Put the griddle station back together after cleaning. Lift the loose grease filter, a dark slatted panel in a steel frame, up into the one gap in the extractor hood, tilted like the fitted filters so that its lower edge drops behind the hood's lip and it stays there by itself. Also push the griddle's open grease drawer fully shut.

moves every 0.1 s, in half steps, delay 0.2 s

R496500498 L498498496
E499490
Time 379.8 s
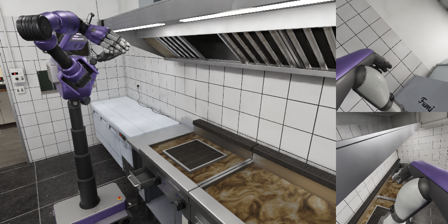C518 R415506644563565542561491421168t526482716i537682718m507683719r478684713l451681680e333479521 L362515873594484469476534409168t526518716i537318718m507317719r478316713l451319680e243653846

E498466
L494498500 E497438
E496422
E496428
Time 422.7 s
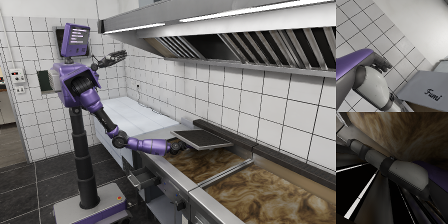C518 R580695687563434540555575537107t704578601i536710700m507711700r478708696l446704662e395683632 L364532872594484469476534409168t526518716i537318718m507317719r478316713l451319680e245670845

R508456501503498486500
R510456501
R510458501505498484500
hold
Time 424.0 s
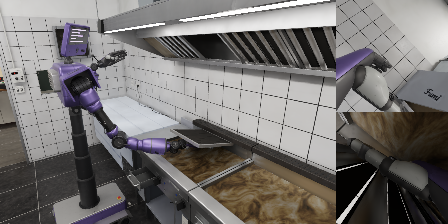C518 R580693688563435542555576535109t704580598i536715697m507715697r478711694l446704662e394683631 L364532872594484469476534409168t526518716i537318718m507317719r478316713l451319680e245670845

Rt479442549i500492504m500493504r500496502l502500500
Rt450401568i500489506m500493505r500495503l503501500
Rt409378571i500488507m500492506r500494503l504500500
Rt371405546i500490505m500490506l504500500
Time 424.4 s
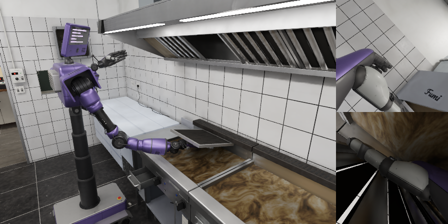C518 R580692687563433540555574538133t700555619i537714697m507714697r478710694l446704662e395683632 L364532872594484469476534409168t526518716i537318718m507317719r478316713l451319680e245670845

Rt386463528i500491504m500488507r500501500
Rt403492517m500486507r500502499l504501499
Rt448497500m501487506l504501499
Rt476506497i501499501m501488505
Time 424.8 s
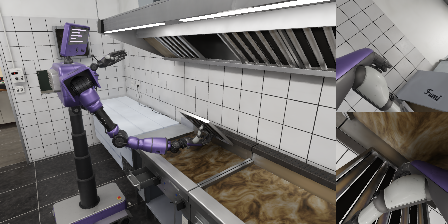C518 R581689688561432540557573538168t581451693i536704702m507712700r478706696l447703663e396682632 L363532872594484469476534409168t526518716i537318718m507317719r478316713l451319680e245670845

Rt492504498i501501500m501488505
Rt493501498i501502499 L494498498
Rt495499498i500503498m501487504
Rt496497497i500504498
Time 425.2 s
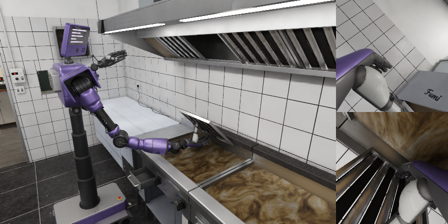C518 R581690688560432541557573538168t526446691i537702704m507709702r478708695l451704662e397682632 L364532872594484469476534409168t526518716i537318718m507317719r478316713l451319680e245670845

Rt497496497m501487504
Rt498494496
Rt499494496
Rt500496497
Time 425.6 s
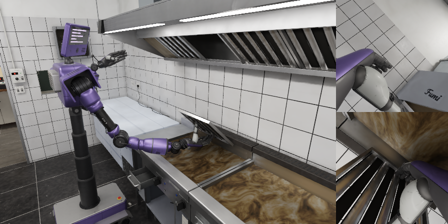C518 R581690688560432541557573538168t521444689i537705701m507708702r478708695l451704662e397682632 L364533872594484469476534409168t526518716i537318718m507317719r478316713l451319680e245670845

Rt501498499
hold
Rt502499500m500488504
hold
Rt502500500
hold
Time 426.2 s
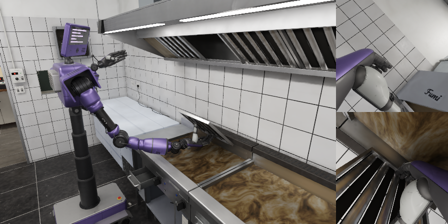C518 R581690688560432541557573537168t522437685i537706701m507707702r478708695l451704662e397682632 L364533872594484469476534409168t526518716i537318718m507317719r478316713l451319680e245670845

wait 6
Rm500488503
hold
hold
hold
hold
hold
Rm501490504
hold
Rt501500500
hold
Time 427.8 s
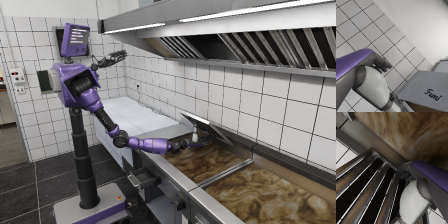C518 R581690688560432541557573537168t523437685i537706701m507706702r478708695l451704662e396682633 L364533872594484469476534409168t526518716i537318718m507317719r478316713l451319680e245670845

Rm500490505
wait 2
Rm500491504
hold
Rm499491504
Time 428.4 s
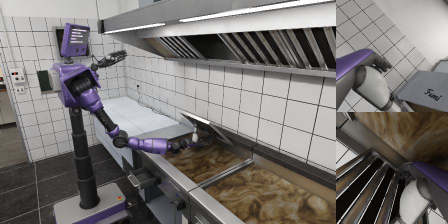C518 R581690688561432541557573537168t523437685i537706701m508707702r478708695l451704662e396682632 L364533872594484469476534409168t526518716i537318718m507317719r478316713l451319680e245670845

hold
hold
hold
hold
hold
Rm500491503
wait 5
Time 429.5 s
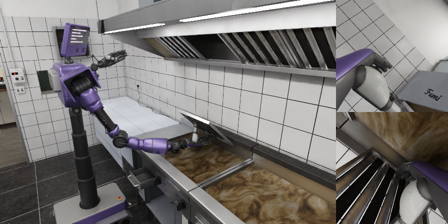C518 R581690688560432541557573537168t523437685i537706701m507707702r478708695l451704662e396682632 L364533872594484469476534409168t526518716i537318718m507317719r478316713l451319680e245670845

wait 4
Rm501492504
hold
Rt500501500
hold
hold
Rm500491504
hold
Rt501500500
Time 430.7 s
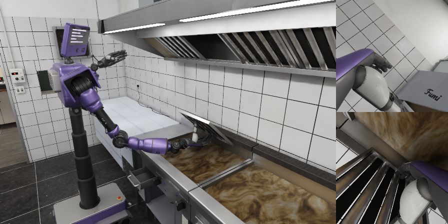C518 R581689688561432541557573537168t522438685i537706701m507707702r478708695l451704662e396682632 L364533872594484469476534409168t526518716i537318718m507317719r478316713l451319680e245670845

hold
hold
Rm499491504
hold
Rm499491503
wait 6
Rm501491504
hold
hold
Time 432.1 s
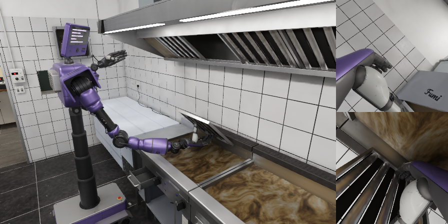C518 R581689688560432541557573537168t522437685i537706701m507707702r478708695l451704662e396682632 L364533872594484469476534409168t526518716i537318718m507317719r478316713l451319680e245670845

hold
hold
Rt501500500
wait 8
Rm499491504
hold
hold
hold
